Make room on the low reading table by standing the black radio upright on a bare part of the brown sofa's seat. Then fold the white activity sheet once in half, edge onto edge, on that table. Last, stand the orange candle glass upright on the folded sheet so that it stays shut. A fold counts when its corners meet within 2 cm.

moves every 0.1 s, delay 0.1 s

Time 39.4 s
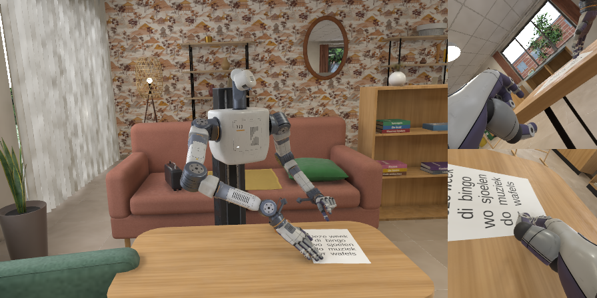C511 R571671562517597518577498437037t553588573i524631610m504650606r483642600l461623585e466593575 L626668643514557419501581558032t515485624i515421625m506456575r490460566l479461559e591616756

R517502535t502501502
R517502534501498501500t501500501
R518501534t499500499
R518501534
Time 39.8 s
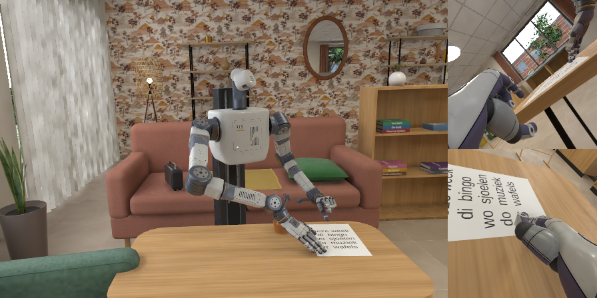C511 R577671575517597518579498438036t555589575i524630611m504649606r483642601l461623585e471597577 L626668643514557419501581558032t515485624i515421625m506456575r490460566l479461559e591616756

R517501534502499501500
R516501532501498501500t500499501
R515501528t499499501
R512501524501499501500
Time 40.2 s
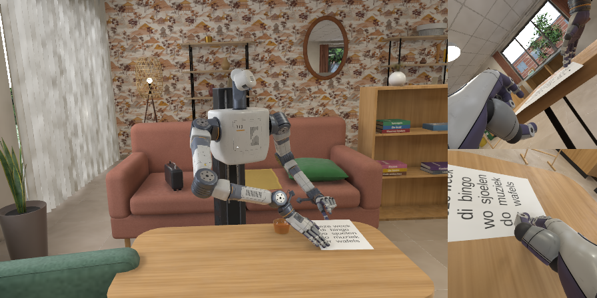C511 R584670587516597519579499439037t554588574i524630611m504649606r483641601l461623585e477601580 L626668643514557419501581558032t515485624i515421625m506456575r490460566l479461559e591616756

R509501518
hold
hold
hold
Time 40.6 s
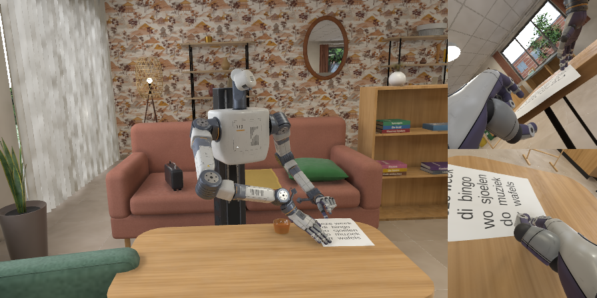C511 R587670592516597519580499439037t553588574i524630611m504649606r483641601l461623585e481604582 L626668643514557419501581558032t515485624i515421625m506456575r490460566l479461559e591616756

L500500496t500494500i500505500
L500499493
R500501501 L500499491i500505500
Rt501500501 L500499491500501500500t500496500i500505500
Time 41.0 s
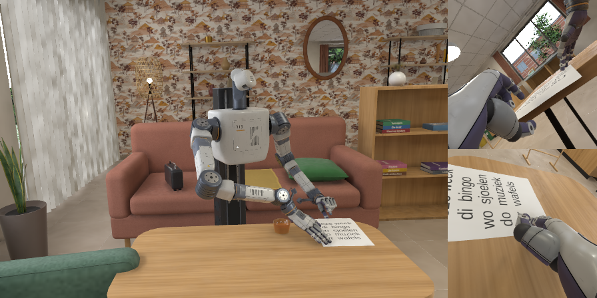C511 R587670592516597519580499439037t553588574i524630611m504649606r483641601l461623585e481604582 L626668642514557419501581558025t515481624i515425625m506456575r490460566l479461559e591617755

Rt501500500 L500499491t500496500i500505500
Rt500500499 L501499492i500505500
Rt499500499 L500499494t500496500i500505500
Lt500496500i500505500
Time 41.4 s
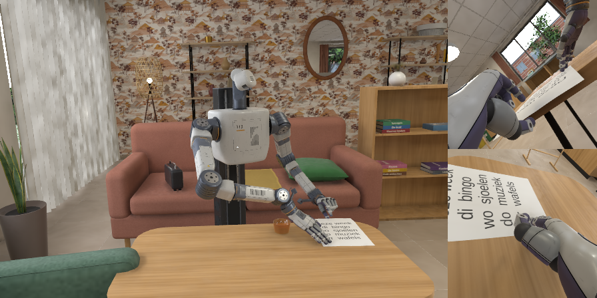C511 R587670592516597519580499439037t553588574i524630611m504649606r483641601l461623585e481604582 L626668638513557419502581558018t515477624i515431625m506456574r490460566l479461559e593618754

Rt500500501 L500500499t500496500i500505500
Rt500500501 Lt499496500i500505500
L500500499t499496500i500505500
L500500499t500496500i501505500
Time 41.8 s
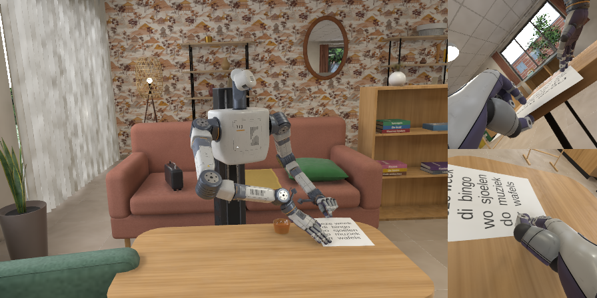C511 R587670592516597519580499439037t553588575i524630611m504649606r483641601l461623585e481603582 L626667638513557419502581558010t515472624i515437625m506456574r490460566l479461559e593618753

Rt501500500 Lt500496500i500505500
Rt500500499 Lt500495500i500505500
L500500499t500495500i500505500
Rt499500500 Lt500495500i501506500
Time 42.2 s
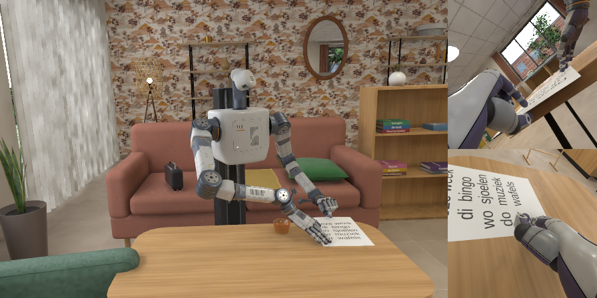C511 R587670592516597519580499439037t553588574i524630611m504649606r483641601l461623585e481603582 L626667638513557419502581558002t515467624i516443626m506456574r490460566l479461559e593618753

Lt500495500i501506500
Lt500495500i501506499
Lt500495500i501506498
Lt500494500
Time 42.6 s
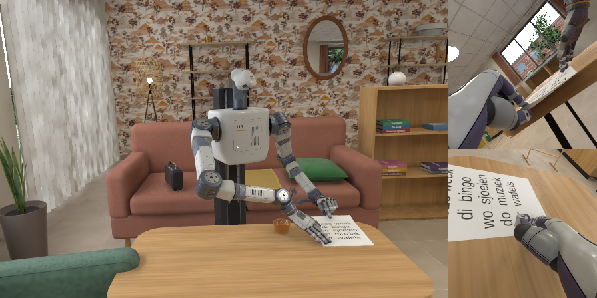C511 R587670592516597519580499439037t552588575i524630611m504649606r483641601l461623585e481603582 L626667637513557419502581558000t515462625i517448626m506456574r490460566l479461559e593618753

Lt500492499i500502499
Lt501494498i501504499
Rt501500500 Lt501490496i501510497m500500498r500500498l500500499
Lt502487495i503515495m500500497r500500497l500500497
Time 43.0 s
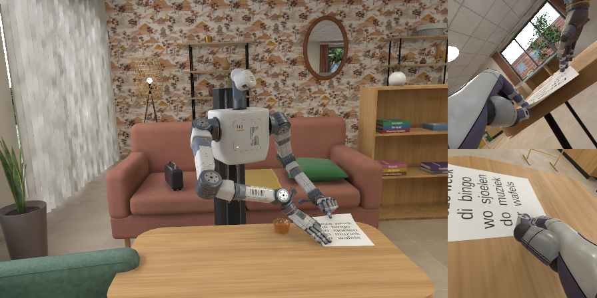C511 R587670592516597519580499440037t552588575i524630611m504649606r483641601l461623585e481603582 L626667637513557419502581558000t515460625i517447626m506456574r490460566l479461559e593618753

Lt501486495m500500497r500500497
Lt501485495m500500497r500500497l501500497
Li500513495m500500497r500500497
Lm500500497r500500497l501499498
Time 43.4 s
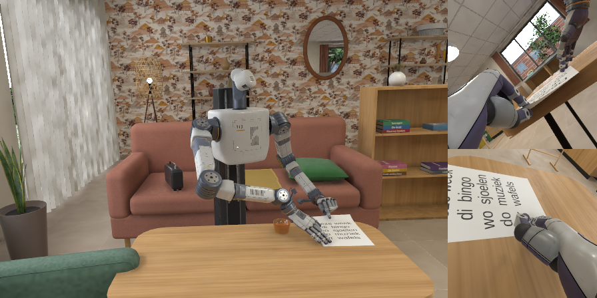C511 R587670592516597519580499440037t553588575i524630611m505649606r483641601l461623585e481603582 L626667637513557419502581558000t516461625i519448626m506456570r490460562l479461556e593618753

Rt499500500 L500499499501500500500m500500497r500500497l500500498
L500495497504500500500m500500497l500500498
L500489494507500500500m500500497r500499497l500500498
L500481490512500500500m500500497l500499498
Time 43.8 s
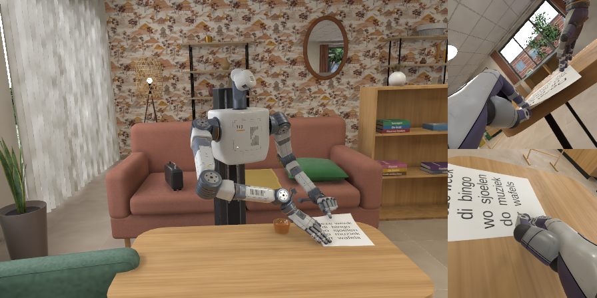C511 R587670592516597519580499440037t552588575i524630611m505649606r483641601l461623585e481603582 L626666637513560421502580560000t515461625i516448626m506456566r490460559l479461553e593618753

L500475487516500500500m500500497
L500471484520500500500m500499498r499499499l500499499
L499470482521499500500l500499499
L499471480521499500500m500499499r500499499
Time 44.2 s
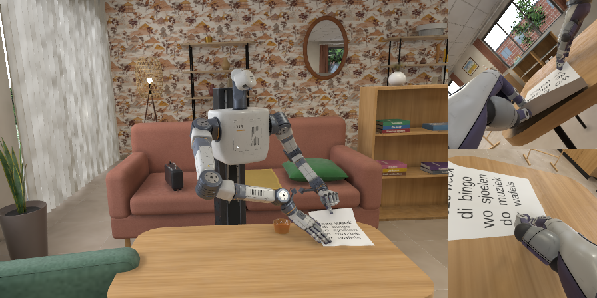C511 R587670592516597519580499440037t552588575i524630611m505649606r484641601l461623585e481603582 L626658632513575436502565576000t515461625i516448626m506456563r490459557l478459552e604610756

L499473479521500500500r500498499l500499499
L500475478522500500500
L500477477522500500500
L501479477521500499500e552474451
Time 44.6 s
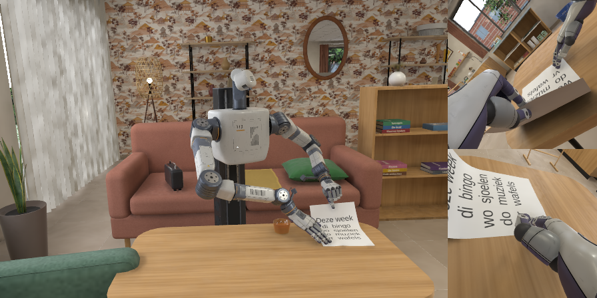C511 R587670592516597519580499440037t552588575i524630611m505649606r484641601l461623585e481603582 L625648625514590459502541591000t514461625i516448626m506455562r490457556l478458551e629597748

L502483478520500499500e533493453
Rt501500500 L501486478519500500500e520509455
L500488477519500500500
L500490474519500500500
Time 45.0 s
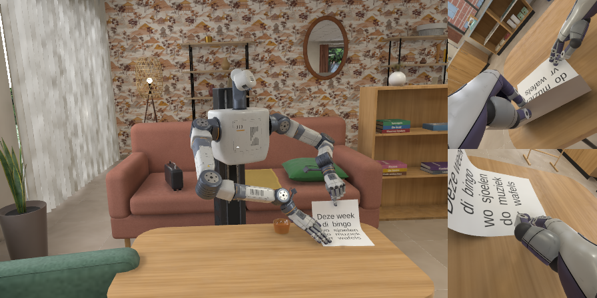C511 R587670592516597519580499440037t553588575i524630611m505649606r484641601l461623585e481604582 L625642617515597484502516599000t514461625i516448626m506455562r490457556l478458551e644592730

Rt500500499 L500491471520500500500
L500492469521500500500
L500493468521500500500
L500495466522500500500
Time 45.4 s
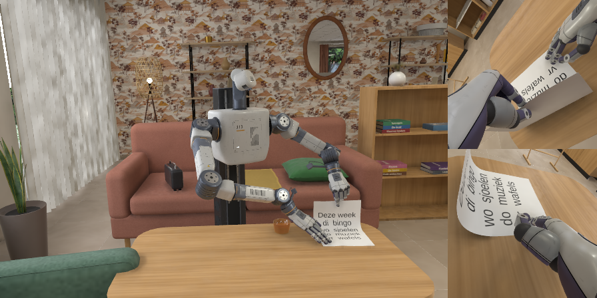C511 R587670592516597519580499440037t553588574i524630611m505649606r484641601l461623585e481604582 L625639608516598511502489599000t514461625i516448626m506455562r490457556l478458551e645602707

Rt500500501 L500498464522500500500
L500502461522500500500
L500507459521500500500
Rt501500500 L500511459520500499500
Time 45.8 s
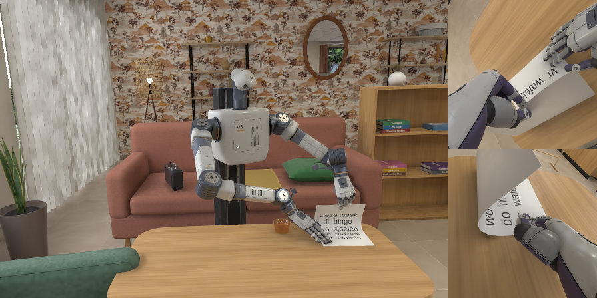C511 R587670592516597519580499440037t553588575i524630611m505649606r484641601l461623585e481604582 L624639595516591538503461592000t514461625i516448626m506455562r490457556l478458551e641605678

L500514461520500499500
Rt500500499 L500518464518500499500
Rt499500500 L500523468514500500500
L501528473510500500500
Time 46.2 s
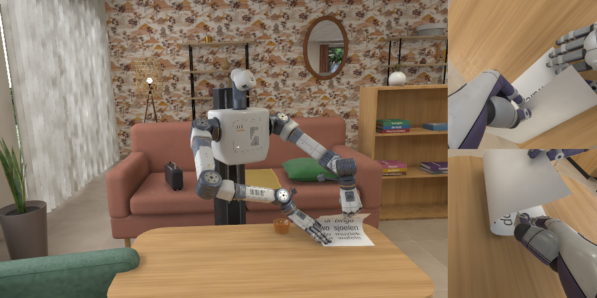C511 R587670592516597519580499440037t553588574i524630611m505649606r484641601l461623585e481604582 L624644581517578560502438579000t514461625i516448626m506455562r490457556l478458551e631601653

L501532477508500500500
L501531482505500499500
L500527488
L501523494
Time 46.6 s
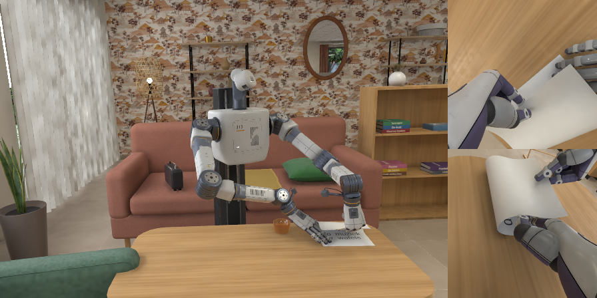C511 R587670592516597519580499440037t553588574i524630611m505649606r484641601l461623585e481604582 L624655573517571568502431572000t514461625i516448626m506455562r490457556l478458551e620598639

L501521496500500500500
L501521497
L500519497
L500514498
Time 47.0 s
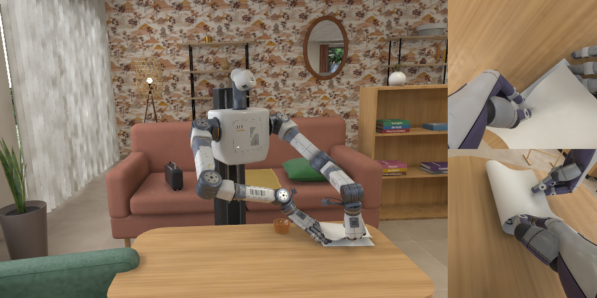C511 R587670592516597519580499440037t553588574i524630611m505649606r484641601l461623585e481604582 L624663571517571569502430572000t514461625i516448626m506455562r490457556l478458551e615598635

hold
L500502500
hold
hold
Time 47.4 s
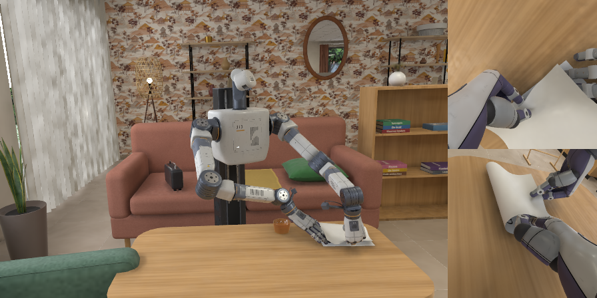C511 R587670592516597519580499440037t553588574i524630611m505649606r484641601l461623585e481604582 L624665571517571568502430572000t514461625i516448626m506455562r490457556l478458551e613599635

R500496500
R498492500
R490491500
R480493500
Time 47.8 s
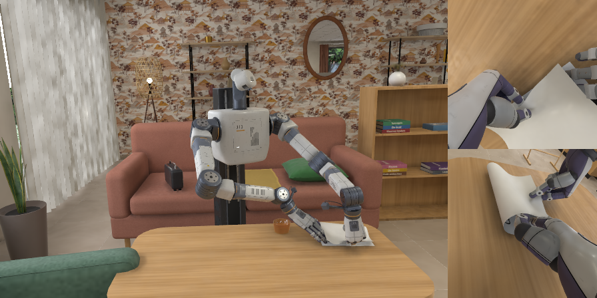C511 R587669593515597520580500440036t553588574i524630611m504649607r483640603l461623585e480603581 L624665571517571568502430572000t514461625i516448626m506455562r490457556l478458551e613599635

R471495500 L500500500
R469492501500499500500
R473482505500496500500
R482470509500492500500
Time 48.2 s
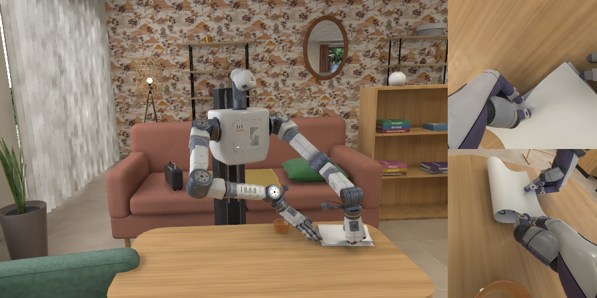C511 R576666593515597520580500440036t553588574i524630611m504649607r483639603l461623585e471601580 L624665571517571568502430572000t514461625i516448626m506455562r490457556l478458551e613599635

R500461512500487500500
R518460512501484501500
R539469509501483501500
R552482505500484501500
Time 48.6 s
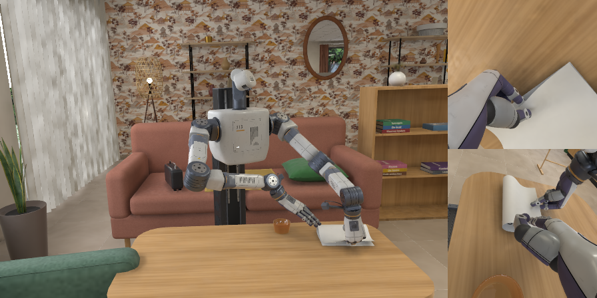C511 R578652597511597522589500455036t553588574i524630611m504649607r483639603l461623585e470592575 L624665571517571568502430572000t514461625i516448626m506455562r490457556l478458551e613599635

R558491503500486500500
R557495502500487499500
R545504503500490499500
R530516506500493500500
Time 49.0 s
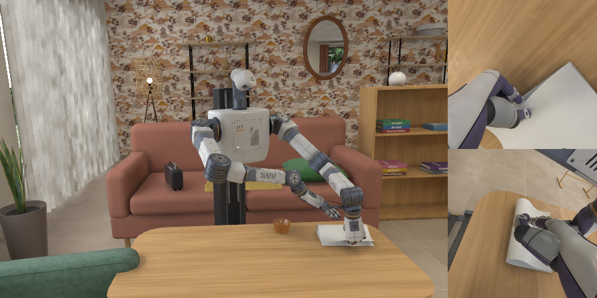C511 R599648598507597524596500473036t553588574i524630611m504649607r483639603l461623585e491584574 L624665571517571568502430572000t514461625i516448626m506455562r490457556l478458551e613599635

R513527508500496500500
R502532509
R496533509
R496532510
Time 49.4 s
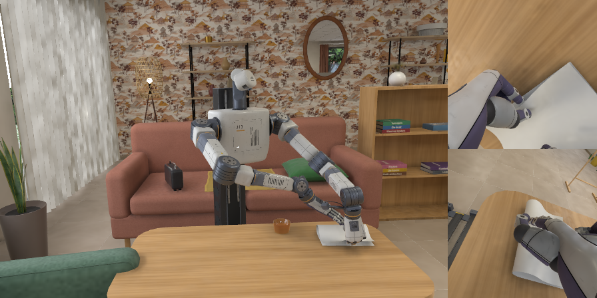C511 R604658601505597524597500478036t553588574i524630611m504649607r483639603l461623585e499588578 L624665571517571568502430572000t514461625i516448626m506455562r490457556l478458551e613599635

R497527508
R498521505
R499517503
R499514503
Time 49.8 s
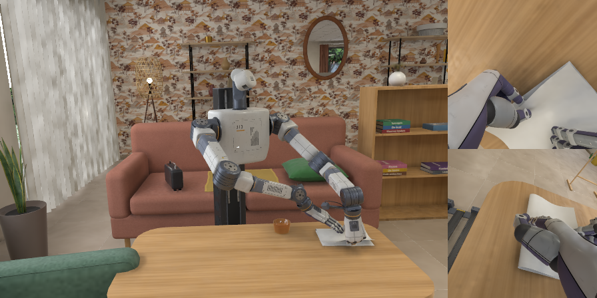C511 R603668604505597524597500477036t553588574i524630611m504649607r483639603l461623585e500594581 L624665571517571568502430572000t514461625i516448626m506455562r490457556l478458551e613599635

R500509502
hold
R499503501r500499502
Rr499498503
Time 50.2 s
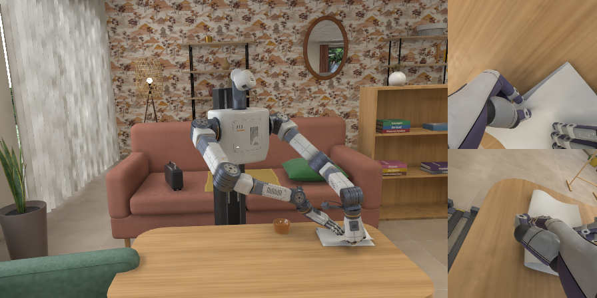C511 R603670604507597524597499477037t553588574i524630611m505649606r484640602l461623585e500596583 L624665571518571568502430572000t514461625i516448626m506455562r490457556l478458551e613599635

Rr499497503
hold
Rr499499500
hold
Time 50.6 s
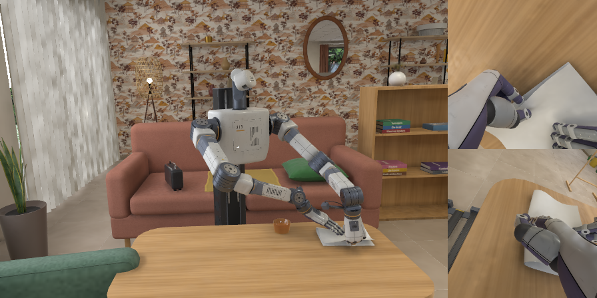C511 R603670605507597524597499477037t553588574i524630611m504649606r483641602l461623585e500596583 L624665571517571568502430572000t514461625i516448626m506455562r490457556l478458551e613599635

Rr499498501
Rr500498502
R499496500
R499488500
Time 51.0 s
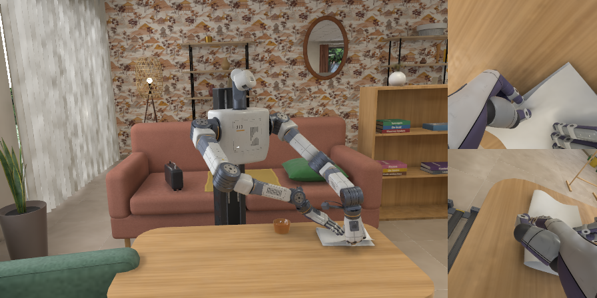C511 R603670605507597524597499477037t553588574i524630611m504649606r483641601l461623585e500596583 L624665571517571568502430572000t514461625i516448626m506455562r490457556l478458551e613599635

R501475500r500499501
R503464499
R518467498500501500500
R535480496500502500500
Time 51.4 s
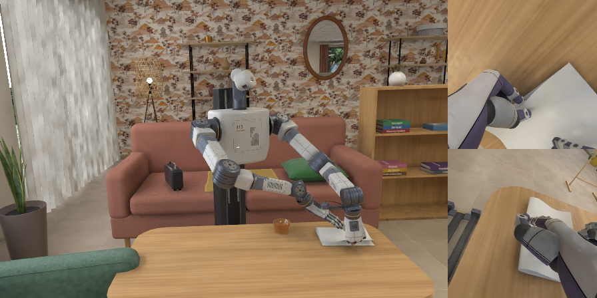C511 R604661604506597524597500477036t553588574i524630611m504649607r483639603l461623585e499592580 L624665571517571568502430572000t514461625i516448626m506455562r490457556l478458551e613599635

R545497497500503500500e537504522
R543509497500503500500e535515529
R528522500e524520527
R512530502500501500500e514519521
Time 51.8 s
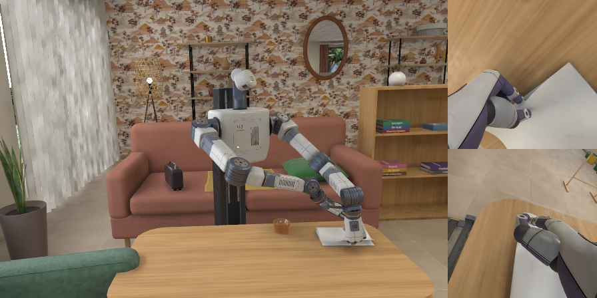C511 R619660603506597524597500474036t553588574i524630611m504649607r483640603l461623585e511592586 L624665571517571568502430572000t514461625i516448626m506455562r490457556l478458551e613599635

R502531503
R500524502
R500515500
R500507500
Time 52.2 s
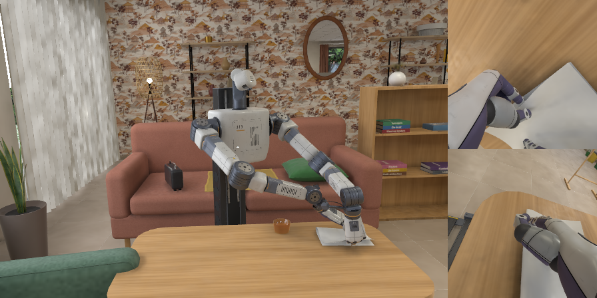C511 R621670604507597524596500473037t553588574i524630611m504649607r483640602l461623585e516598593 L624665571517571568502430572000t514461625i516448626m506455562r490457556l478458551e613599635

R499497500r500499501
R499488500r499498503
R499475500r499499502
R497464500
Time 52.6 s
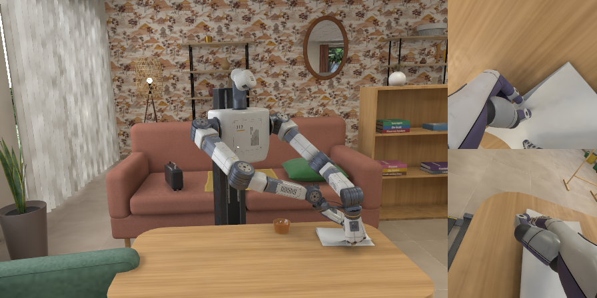C511 R621668604507597524596500473036t553588574i524630611m504649607r483639604l461623585e515597592 L624666571517571568502430572000t514461625i516448626m506455562r490457556l478458551e613599635

R482468500r500500499e479490479
R463480500r501501499e462499476
R448493499r501500499e449505475
R443498499
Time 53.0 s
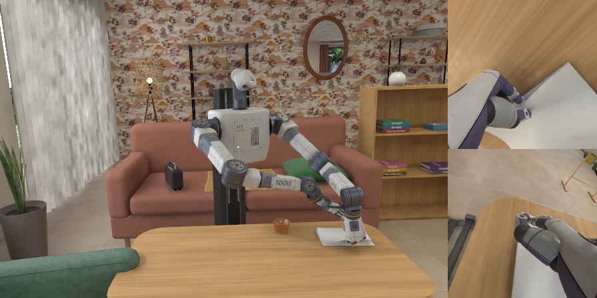C511 R612658604507597524596500473036t553588574i524630611m504649607r483640603l461623585e508594585 L624666571517571568502430572000t514461625i516448626m506455562r490457556l478458551e613599635

R447505501
R453512502
R470522504
R486530504
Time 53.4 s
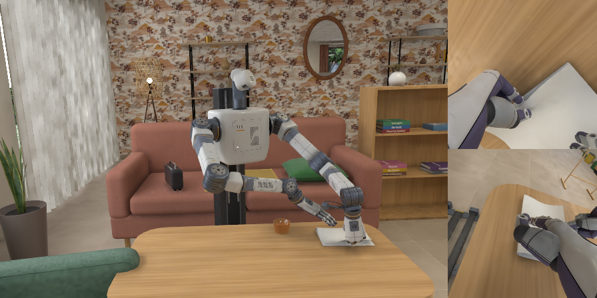C511 R593660605507597524596500473036t553588574i524630611m504649607r484639603l461623585e489596579 L624665571517571568502430572000t514461625i516448626m506455562r490457556l478458551e613599635

R497531504
R500525502
R500515501
R500506500
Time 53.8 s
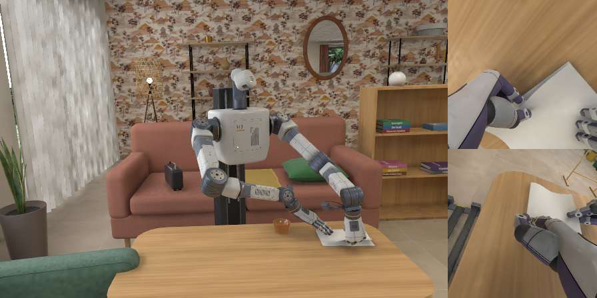C511 R591670606507597524596500473037t553588574i524630611m505649607r484640603l461623585e486601581 L624666571517571568502430572000t514461625i516448626m506455562r490457556l478458551e613599635

Rr499500501
Rr498498503
hold
Rr497496504
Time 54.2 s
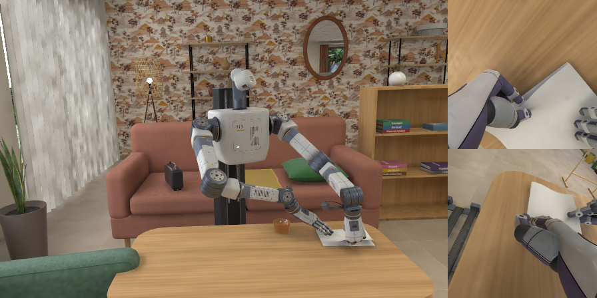C511 R591670606508597523596499473037t553588574i525630611m505649607r484640603l461623585e486602582 L624665571517571568502430572000t514461625i516448626m506455562r490457556l478458551e613599635

Rr496495504
Rr496497502 L500500499t502487495i502512495m500500501l500500501
Rr495499500 L500498499t502496498i501503499m500501504r500502502l501501503
Rr496499500 L500495498t501509499i499487501m500500507r500502507l501502507
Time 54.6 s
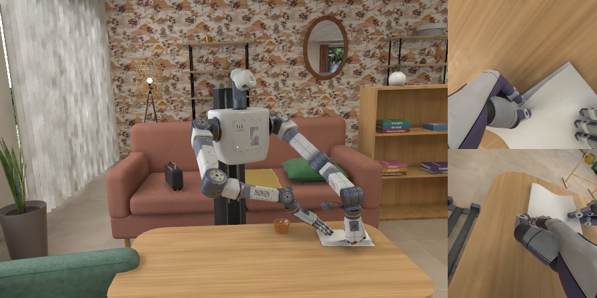C511 R591670606508597523596498474036t553588574i524630611m504649607r483640603l461623585e486602582 L624665571517571568502430572000t514460625i516448626m506455563r490457556l478458551e613599635

Rr497498501 L500494497499500500500t501515500i498480501m500501509l500502504
Rr498497502 L500493493496500500500t500515500i498483499m500501508r500501504
Rr500498502 L501492488493500500500i499492499m500501504r500500502l500500502
Rr501499502 L502489483489500500500t500503500i500496499m500500502r500500502
